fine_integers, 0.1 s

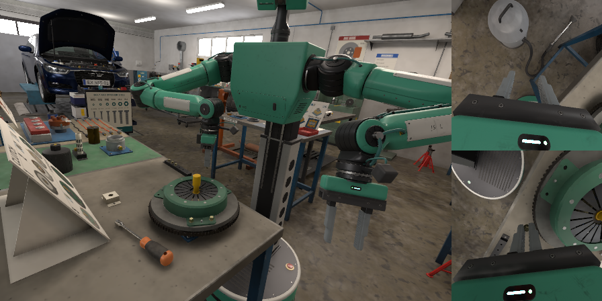R 370 -52 116, 1 0 -100, 80 60 0, 9. L 499 455 153, 30 15 -94, 43 -90 -1, 46. Base. Camera 948 489 445, -74 -59 -33, -64 76 9
37007,-5202,11603,13954,28071,-23,885,49869,45536,15275,-29425,-6572,-5108,4601,0,0,0

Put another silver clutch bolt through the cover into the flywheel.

37785,-754,12430,11710,29083,-38,0,49871,45530,15282,-29433,-6572,-5114,4601,-5,-14,3
